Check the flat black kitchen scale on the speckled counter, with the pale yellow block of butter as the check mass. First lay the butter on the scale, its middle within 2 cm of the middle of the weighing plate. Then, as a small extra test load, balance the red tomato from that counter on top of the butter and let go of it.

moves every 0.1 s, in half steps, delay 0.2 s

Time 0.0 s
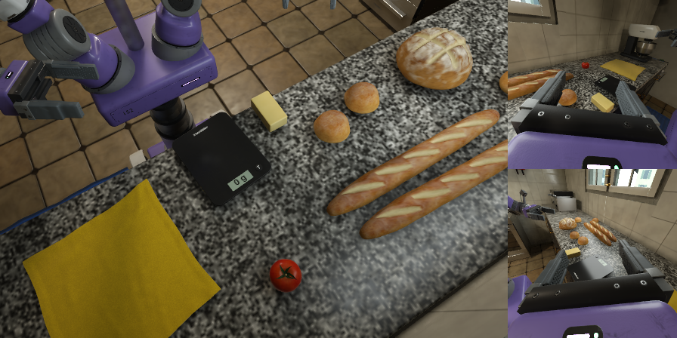C565 R427613341599513502504478403094e348571404 L529627407479508402403511521094e483575468

hold
L497504497504498499500
L493510489511494500500
L488518481520490498500
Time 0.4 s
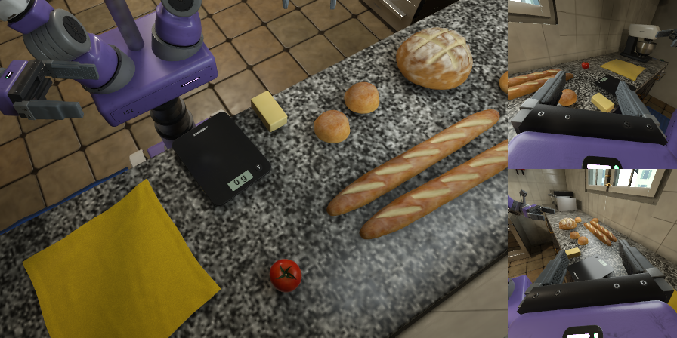C565 R427613341599513502504478403094e348571404 L529627407480509402403511521094e482575468

L481526474526484499500
L478530471530482500500
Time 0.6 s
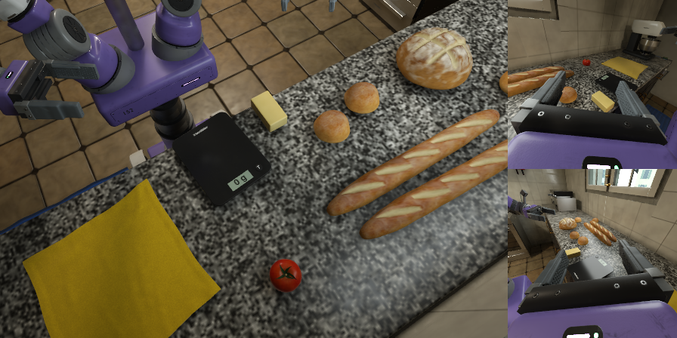C565 R427613341599513502504478403094e348571404 L527630404485518403402510517094e479574468

L478532471532480501500
L477536469534478501500
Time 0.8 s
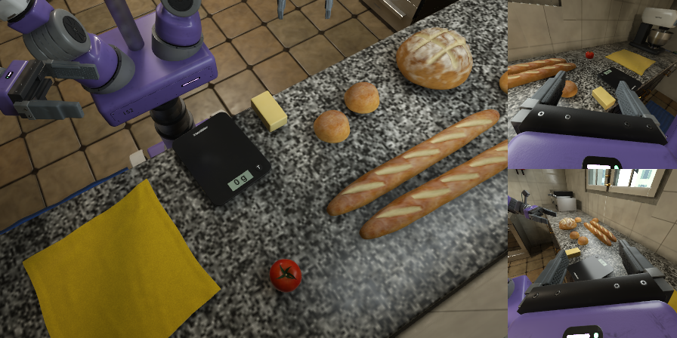C565 R427613341599513502504478403094e348571404 L525632401490526404401508512094e473571468

L475538468533478503500
L473538467530478504500
